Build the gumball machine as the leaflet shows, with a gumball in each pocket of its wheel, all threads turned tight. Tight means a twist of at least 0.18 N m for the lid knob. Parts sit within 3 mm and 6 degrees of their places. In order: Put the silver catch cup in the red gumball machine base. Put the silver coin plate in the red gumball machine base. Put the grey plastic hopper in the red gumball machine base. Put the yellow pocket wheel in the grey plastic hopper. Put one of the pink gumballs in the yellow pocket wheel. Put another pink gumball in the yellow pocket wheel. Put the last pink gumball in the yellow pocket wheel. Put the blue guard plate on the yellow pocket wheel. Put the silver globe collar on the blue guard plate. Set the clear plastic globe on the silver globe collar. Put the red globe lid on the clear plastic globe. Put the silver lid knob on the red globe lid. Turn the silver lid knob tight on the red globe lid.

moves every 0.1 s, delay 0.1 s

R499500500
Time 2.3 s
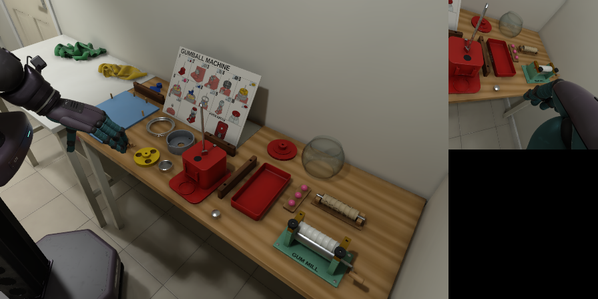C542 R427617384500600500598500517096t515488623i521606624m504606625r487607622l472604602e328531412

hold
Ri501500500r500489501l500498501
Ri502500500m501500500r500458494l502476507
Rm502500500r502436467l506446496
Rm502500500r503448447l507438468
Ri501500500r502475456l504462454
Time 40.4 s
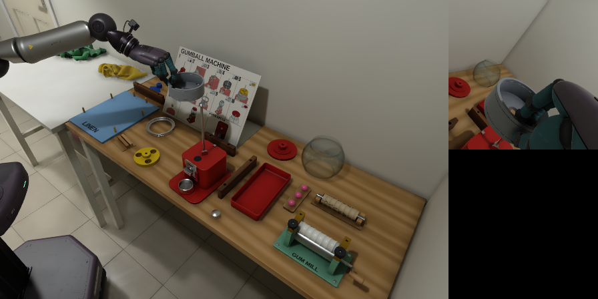C542 R458619462535593492590464474001t515538624i524554626m507555625r490543556l478542551e329603457

R528488456
R524503463
R517508472
R509506484500500499500
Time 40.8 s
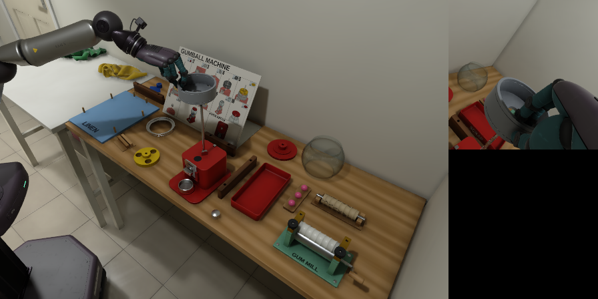C542 R468615448536593493589464473001t516538624i524553626m507555625r490543556l478542551e338602449

R503503492
hold
hold
hold
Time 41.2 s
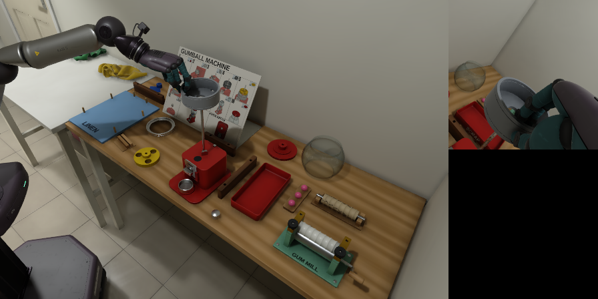C542 R470617446536593493589463473001t516538624i525553626m507555625r490543556l478542551e340602448

hold
hold
R499499498
hold
R499498498
R499498498
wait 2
R499510498499501499500
R500522498499502499500
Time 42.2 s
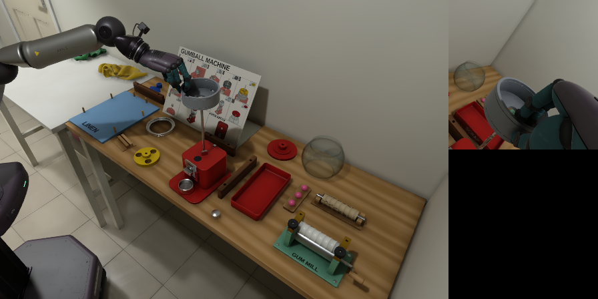C542 R470616445536593493589463473001t516538624i525553626m507555625r490543556l478542551e340602449

R500536499e494508516
R500543499
R499547499
R498548498
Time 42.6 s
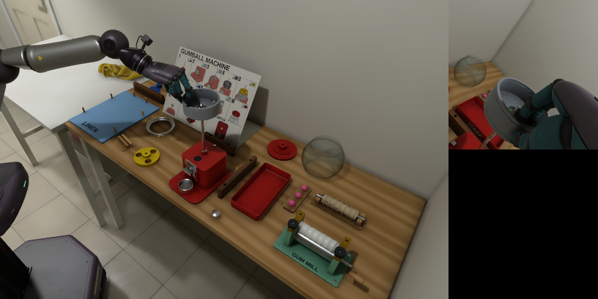C542 R470629445537593491588462472001t516538624i524553626m507555625r490543556l478542551e338604454

R498549499
R499549499
R499549499
R499548499
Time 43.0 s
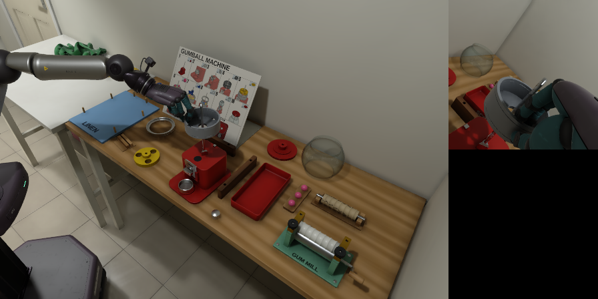C542 R470645445537593491588462472001t516538624i525553626m507555625r490543556l478542551e337606457

R499543498
R499538499
R499530499
R499522499t505515495i497489495
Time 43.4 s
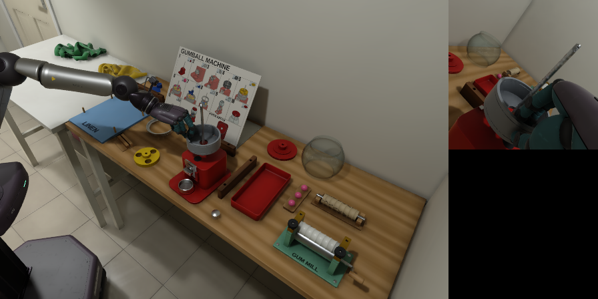C542 R470662445537593491588463472001t516538624i524553626m507555625r490543556l478542551e339611461

R499512499
hold
hold
hold
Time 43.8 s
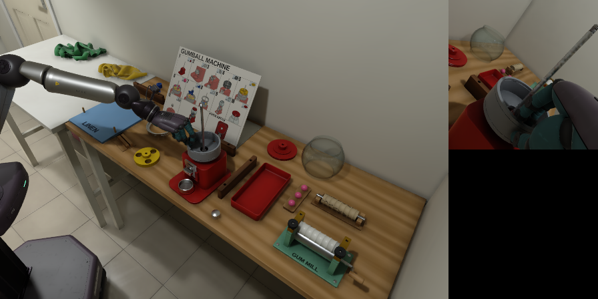C542 R470667445537593491588462472001t516538624i525553625m507555625r490543556l478542551e339612462

R499500500499501500500
R499501500498501501500
R499503500
R499504499
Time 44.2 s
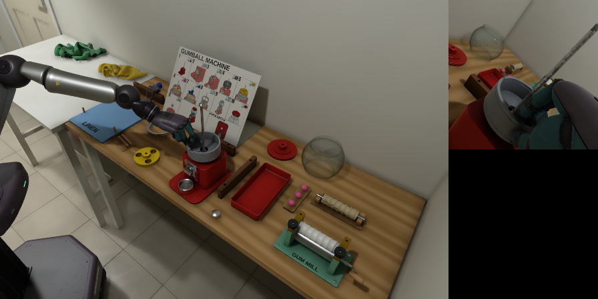C542 R470667445536593490588463471001t516538624i525553625m507555625r490543556l478542551e339614463

R499505498
R499506499
R499506499500500500500
R500506499
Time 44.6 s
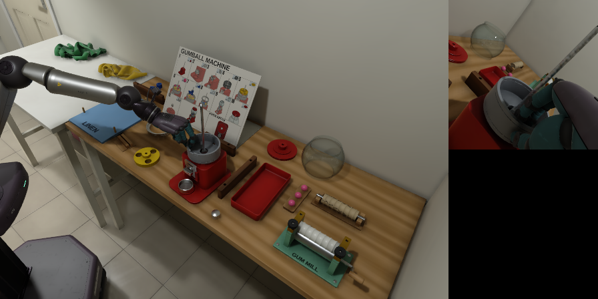C542 R470669445535593489588463471001t516538624i525553625m507555625r490543556l478542551e340614463

hold
hold
R499500499
hold
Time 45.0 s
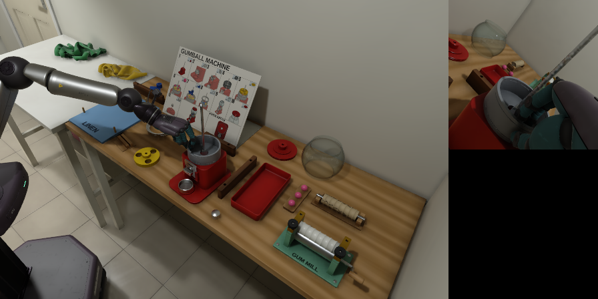C542 R470671445535593489588463472001t516538624i525553625m507555625r490543556l478542551e340615464

hold
Rt502508498i498495498m499496498
Rt500499500i500499500m500499500
Rt500498500i500502500m500502500
Rt500496500i500504500m500504500
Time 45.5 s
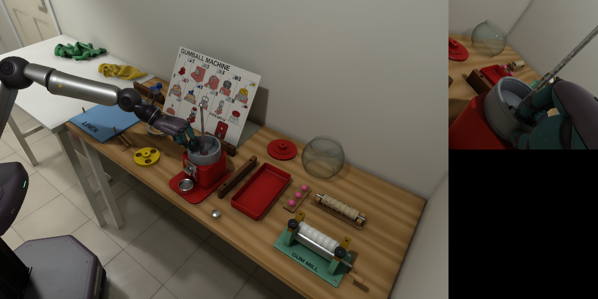C542 R470671445535593489588463472003t516537625i525554626m507556626r490543556l478542551e340615464

Rt500492500i500510500m500508500r500499502l500499501
Ri499510500m500507500r500498506l501498505
R499499499t499496500i499506500m500504500r500499505l500499503
Rt499500500r500499503l501498506
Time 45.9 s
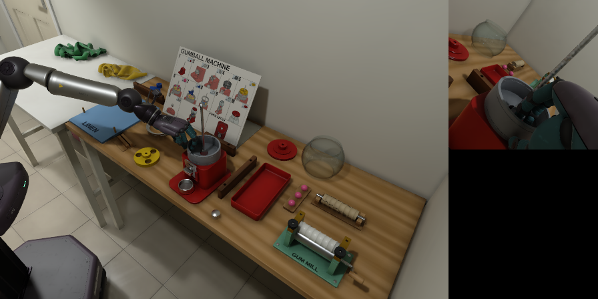C542 R470671445535593489588463472020t516529625i524564625m507564625r490541560l478540554e340615464

R499493499i500499500r500500502
R498483499r500500502
R495474500r500500502l500500502
R490471502r500500502
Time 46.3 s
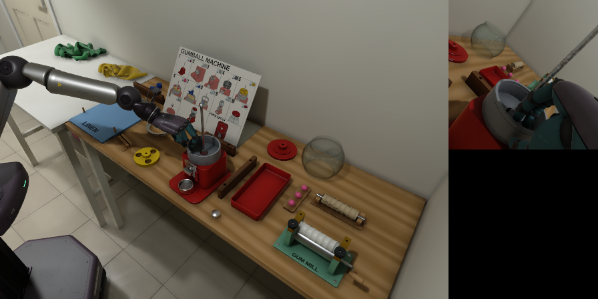C542 R470668445535593489588463472019t515530625i524563625m507564625r490541562l479539558e340614463

R485472503501499501500r500500502l500500501
R482474505502496501500r500500502
R481481506504491503500
R481488507506485504500r500500502
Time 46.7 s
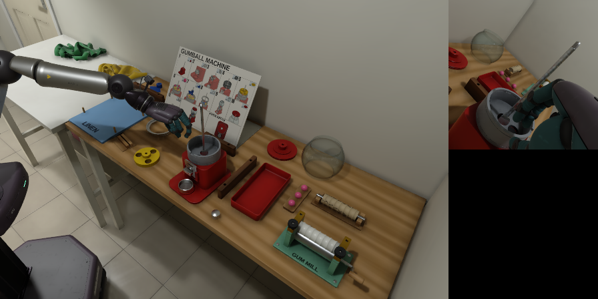C542 R465659447535593491590464474018t515530625i524563625m507564625r490541565l479539559e334609461

R480496508508481506500
R479502509509480506500
R478507510509479507500
R478510510508479507500
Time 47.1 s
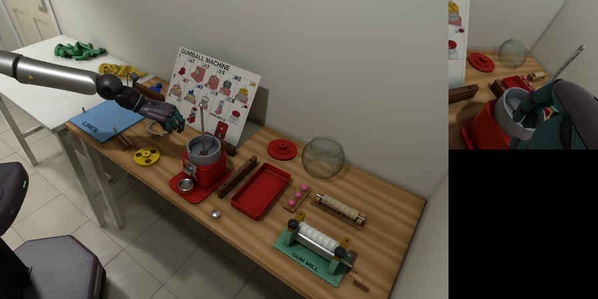C542 R457659452527596509596473494018t515530625i524563625m507564625r490541566l479539559e331593440

R477513510507479507500e506484450
R476516510507479508500e508490457
R475520510507479508500e510495463
R475522509506478509500
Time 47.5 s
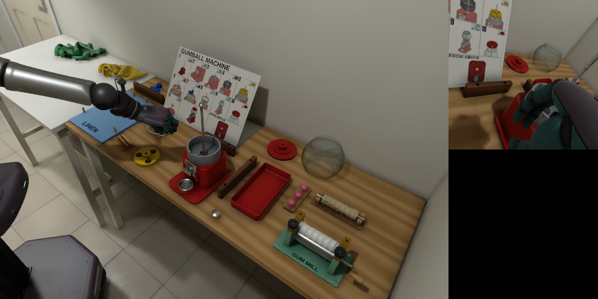C542 R449664455516597521597481514018t515530625i524563625m507564625r490541566l479539559e333589427

R474524509506478509500
R474526509505478509500
R474527509505478509500
R474527510504478509500
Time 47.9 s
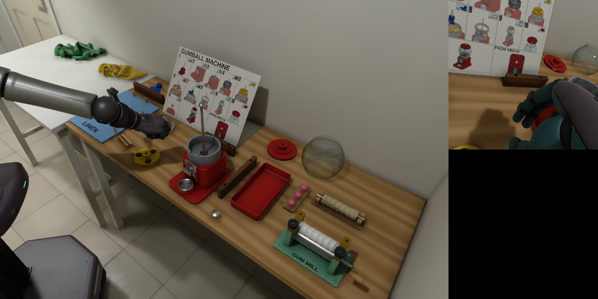C542 R440673459499596529592490538018t515530625i524563625m507564625r490541566l479539559e337589417

R475527509503479509500
R476525509503480509500
R478523508502484508500
R480521507501490505500
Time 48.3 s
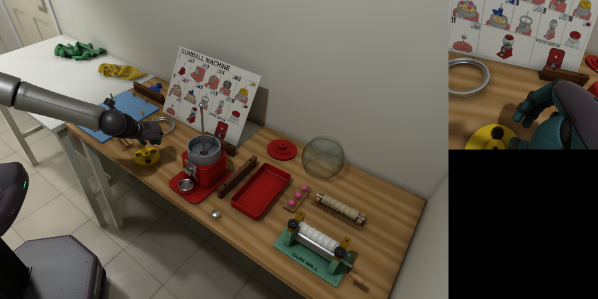C542 R431682463481594530580498559018t515530625i524563625m507564625r490541566l479539559e344591414

R484515505
R490509502
hold
hold
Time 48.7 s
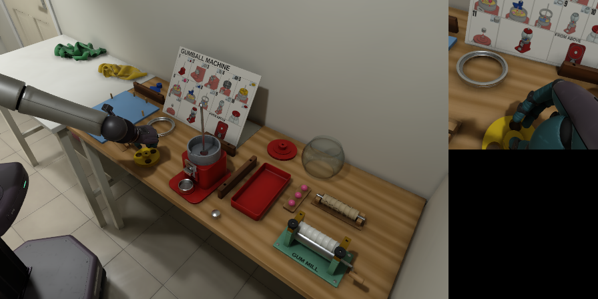C542 R426687465476593529577500564018t515530625i524563625m507564625r490541566l479539559e346593413

hold
Ri500501500
Rt500496501i499507502m499496497
Rt500483502i498520503m498485485
Rt500469501i497532501m499482469
Rt500464498i494534497m500485458
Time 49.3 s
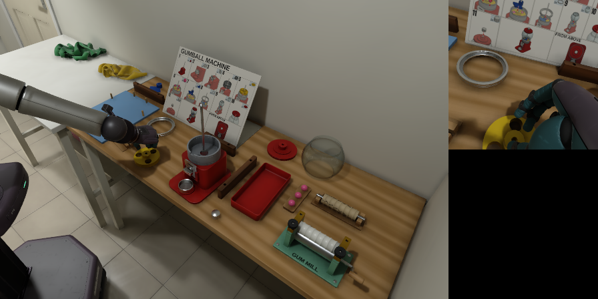C542 R426687465476593529577500564036t515515627i522583629m505549610r490541566l479539559e346593413

Rt500473496i494523495m501495466
Ri494511497
Rm501500493
hold
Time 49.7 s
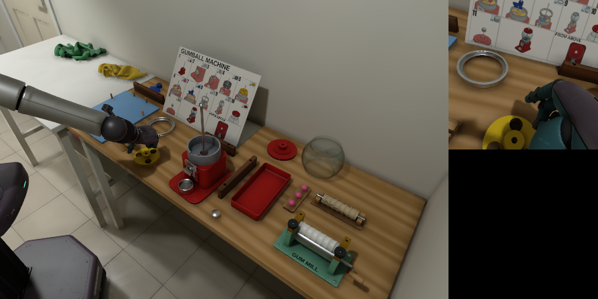C542 R426687465476593529577500564070t515489623i516604624m506544576r490541566l479539559e346593413

Ri500501500
hold
hold
hold
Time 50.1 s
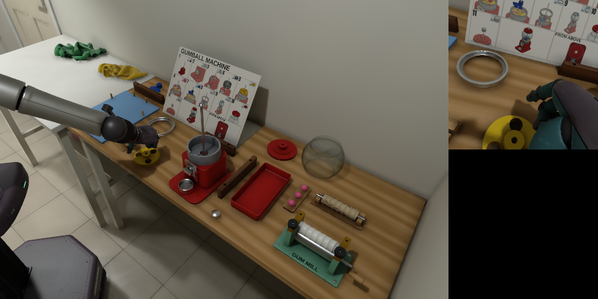C542 R426687465476593529577500564072t515488623i515606624m507543575r490541566l479539559e346593413

R499500500t500516502i499490502
R499502500t500517502i499489502
R499503500t500515501i500488501
R500504499t500511500i500489500
R500504499t500511500i500490500
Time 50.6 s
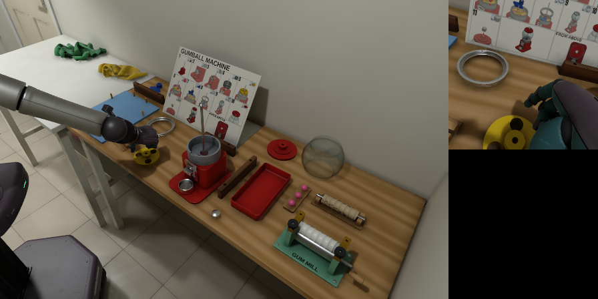C542 R426688465476593529577500564048t515505625i515593626m507543575r490541566l479539559e347593413

R500504499t500506500i500490500
R499503499t500504500i500491500
R499503499t500503500i500496500
R499503499i500496500
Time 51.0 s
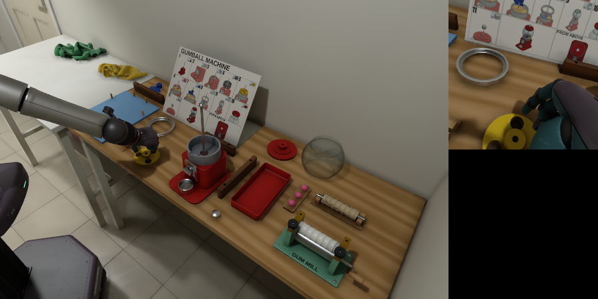C542 R426690465476593529577500564035t515513625i515581626m507543575r490541566l479539559e348593413

R500503499
R500503499i500495499m500500499r500500499
R499504499i500499500
R499504499i500501500
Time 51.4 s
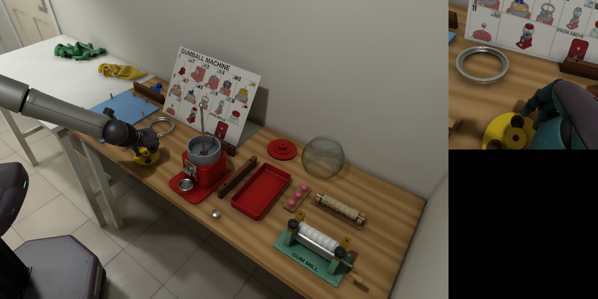C542 R426691465476593529577500564030t515515625i515576625m507543574r490541566l479539559e349594413

R499504499
R500503499m500500501
R499503499
R499503499r500500501
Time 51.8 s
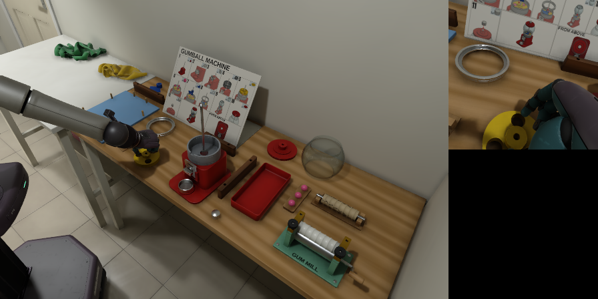C542 R426692465476593529577500564030t515515625i515578626m507543574r490541566l479539559e349594413

R499504499
R500505499
R500506500
R499510500
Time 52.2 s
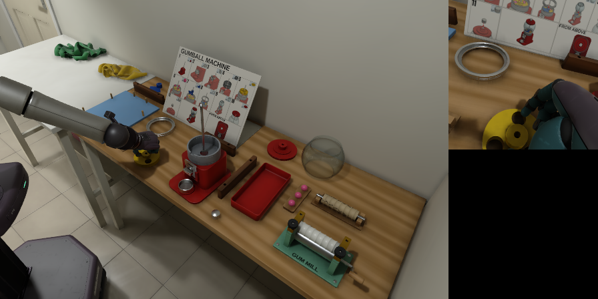C542 R426694465476593529577500564030t515515625i515578626m507543575r490541566l479539559e350595413

R499512500
R499510499
hold
hold
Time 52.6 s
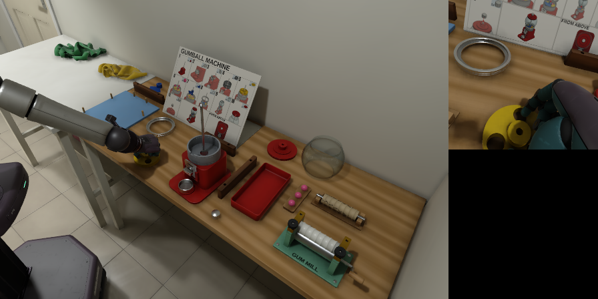C542 R426698465476593529577500564030t515515625i515578626m507543575r490541566l479539559e352596413

Rt500505500i500495500
hold
Rt500505500i500495500
Rt500505500i500494500
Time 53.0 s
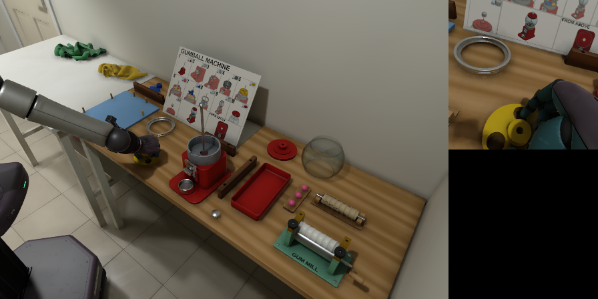C542 R426698465476593529577500564025t515519625i515574626m507543575r490541566l479539559e352596413

Rt500505500i500494500
Rt500505500i500494500
Rt500505500i500494500
Rt500506500i500499500
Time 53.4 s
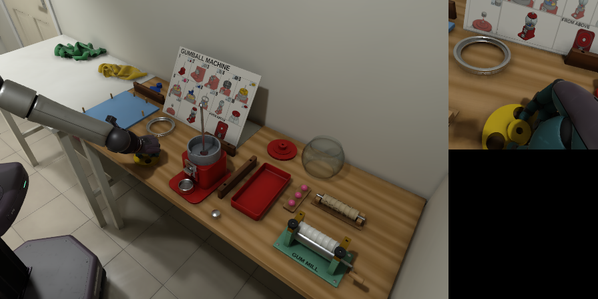C542 R426698465476593529577500564017t515524625i515568626m507543575r490541566l479539559e352596413

Rt500505498i501494498m500500499r500500499
Rt501510497i502489497m500500497r500500497l500501498
Rt501514496i503483495l501500497
Ri502485496m500500497r500500497l501501497
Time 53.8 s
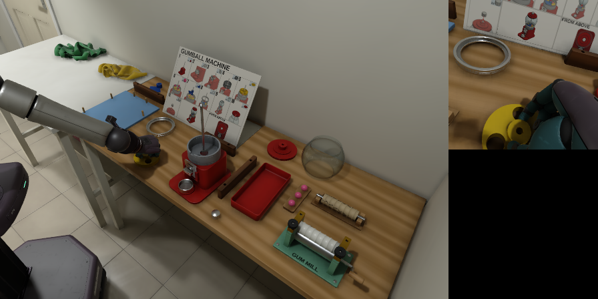C542 R426698465476593529577500564015t515525624i516567625m507543572r490541564l479540558e352596413

Rm500500497r500500497l501501498
R499494499t501515496m500500497l500500498
R499489499m500500497r499500497l500500498
R499485499
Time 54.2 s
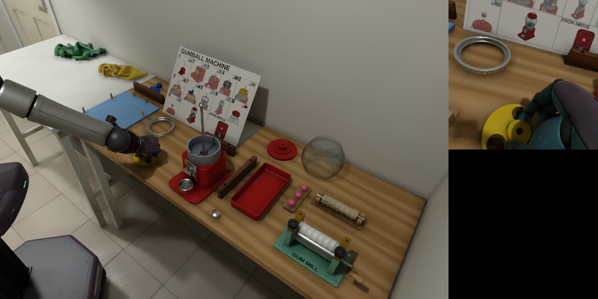C542 R426698465476593529577500564015t515525624i515566625m507543569r491541561l479540555e352596413

R499486499m500500497r500500497l500501498
R499490500
Rt502514497m500500497r500501497l500501498
hold
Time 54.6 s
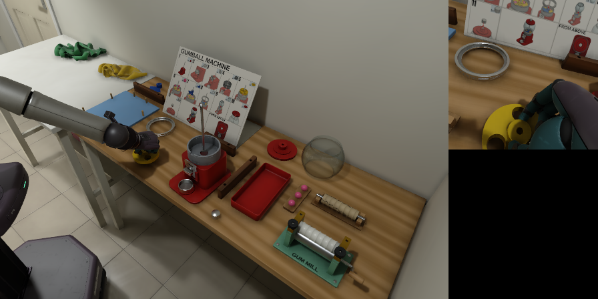C542 R426693465476593529577500564014t515526624i515566625m507543566r490541558l479541553e350595413

Rm500501498l500501498
hold
R499497499m500501498r500501499
R496489498
R493478498
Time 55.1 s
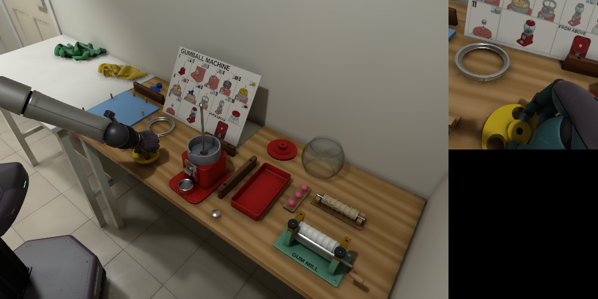C542 R426693465476593529577500564015t515525624i515566625m507545563r490542556l478542551e350595413

R488465497e476486502
R485455497
R483449496
R481446496
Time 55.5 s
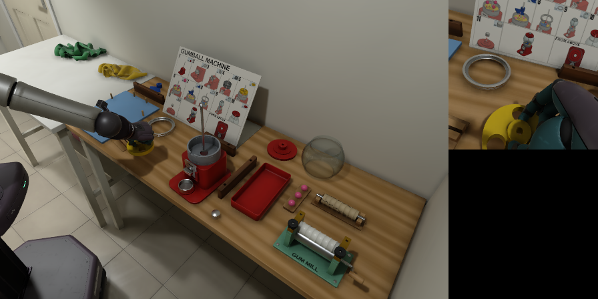C542 R422681464476593529577500564015t515525624i515566625m507545563r490542556l478542551e342590413

R481444496
R481444496t503515496r500501500
R483448496
R484453496
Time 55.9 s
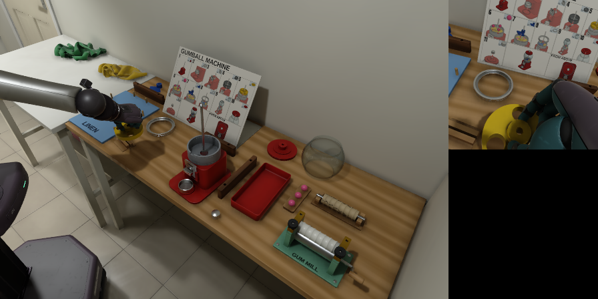C542 R415659463477593529577499564015t516526624i515566625m507545563r490543556l478542551e326584411

R487463497
R490472498
R494483498
hold
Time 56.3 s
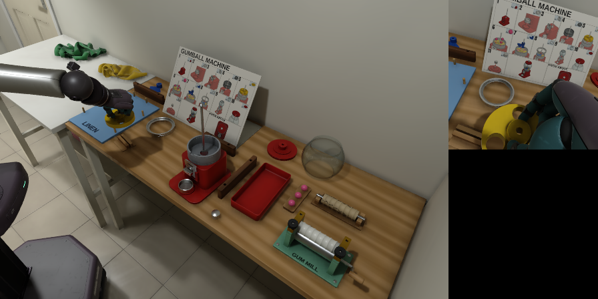C542 R411649462476593529577500564015t516526624i515566625m507545563r490543556l478542551e321583409

hold
hold
hold
B504497500
B510491500
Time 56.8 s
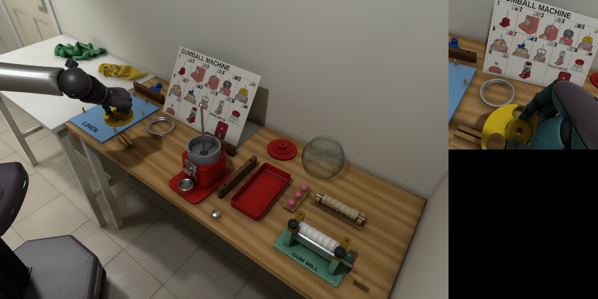C542 R411648462476593529577500564015t516526624i515566625m507545563r490543556l478542551e320583409

B516484500
B522477500
B528471500
B534466500
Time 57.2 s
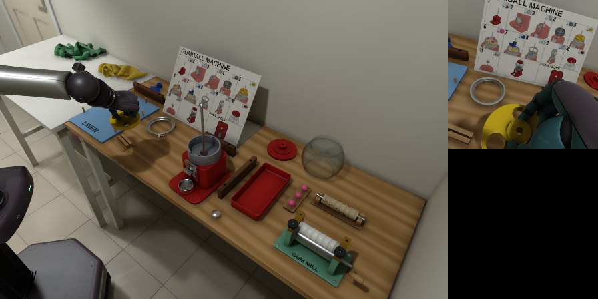C542 R420648456476593529577500564015t516526624i515566625m507545563r490543556l478542551e327583404

B538462500
B542458500
B545455500
B547453501
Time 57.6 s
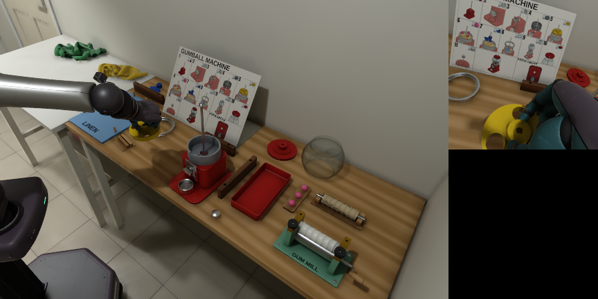C542 R440648442476593529577500564015t516526624i515566625m507545563r490543556l478542551e346583391

B548452501
B549451500
B549452500
B547453500
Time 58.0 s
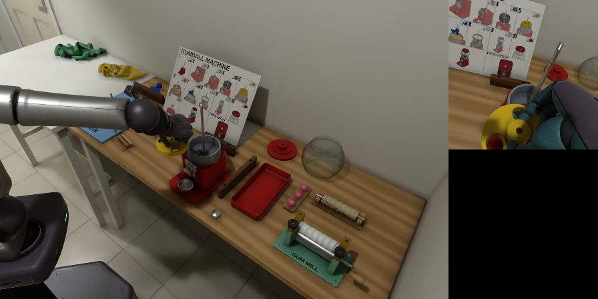C542 R468648423476593529577500564015t516526624i515566625m507545563r490543556l478542551e376583370

R499499500 B545455500
B542458500
B538463500
B533467500
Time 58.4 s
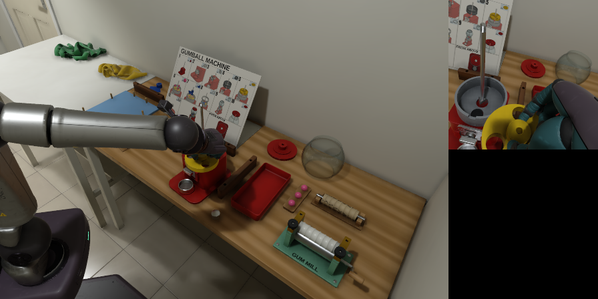C542 R487648409476593529577500564015t516526624i515566625m507545563r490543556l478542551e393583358

B527472500
B521478500
B516485500
B510491500
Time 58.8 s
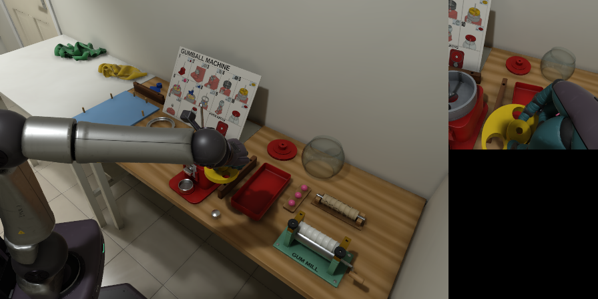C542 R500648400476593529577500564015t516526624i515566625m507545563r490543556l478542551e407583348

hold
Rt501514496
hold
hold
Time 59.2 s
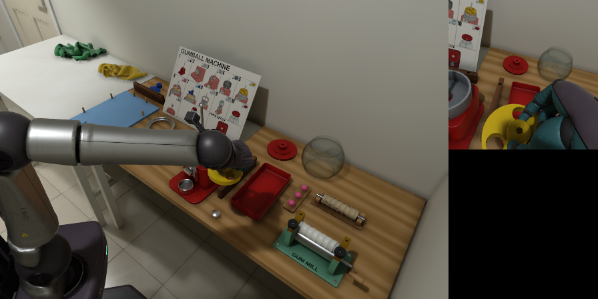C542 R501648399476593529577500564015t516526624i515566625m507545563r490543556l478542551e410583346

hold
hold
hold
R495490506
R492479513500501500500
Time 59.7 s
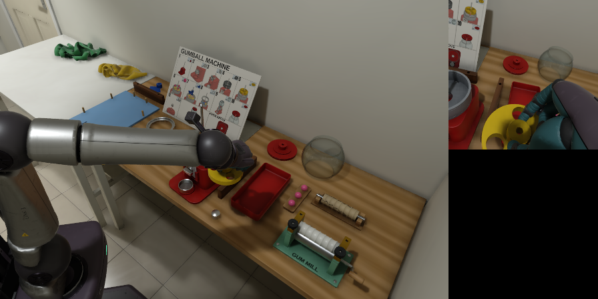C542 R502648399476593529577500564015t516525624i515566625m507545563r490543556l478542551e411583346

R487466523
R484459528500502500500
R482454533500503500500
R482451534500503500500
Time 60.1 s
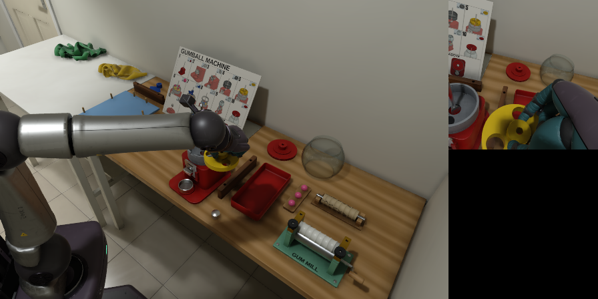C542 R498639406476593529577500563015t516525624i515566625m507545563r490543556l478542551e407582346

R481451536500503500500
R481452537500503500500
R480456540501503500500
R479463544501503500500
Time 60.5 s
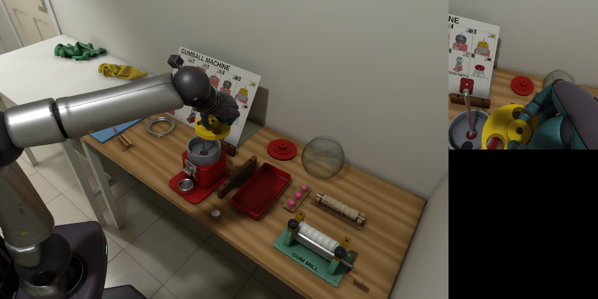C542 R491620421478593529580500560015t516526624i515566625m507545563r490543556l478542551e404582346

R480480546501503500500
R482496545500503500500
R487509536
R492512526
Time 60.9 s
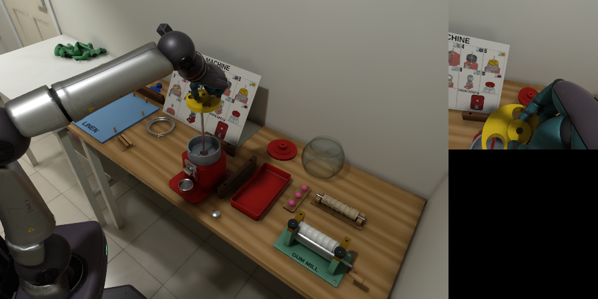C542 R485614435478593531582500557015t516526624i515566625m507545563r490543556l478542551e406582349

R495509513
hold
hold
hold
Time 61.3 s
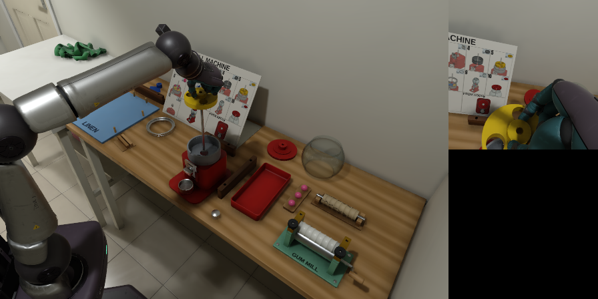C542 R483617442479593531582500557015t516526624i515566625m507545563r490543556l478542551e407582350

R499502498501500499500
R499504498501499498500
R499507498
R499509499
